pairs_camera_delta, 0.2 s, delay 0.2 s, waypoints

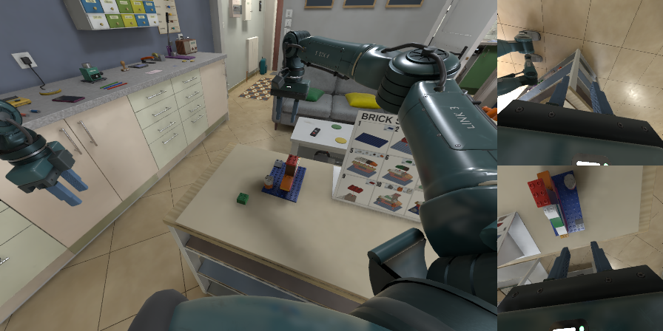R 128 -168 618, -1 76 65, -92 -26 30, 40. L -427 70 446, 11 74 66, -35 -60 72, 40. Base. Head -23 40. Camera 506, 0 -76 -64

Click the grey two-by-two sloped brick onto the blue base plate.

R: position x=-1 y=-10 z=-8 rotation rx=+0.1 ry=-0.3 rz=+0.2 | L: position x=+1 y=+0 z=+1 rotation rx=+0.1 ry=+0.3 rz=+0.0 | base forward=+0 left=+0 turn_left=+0.0 | head pan=+0.4 tilt=+0.0
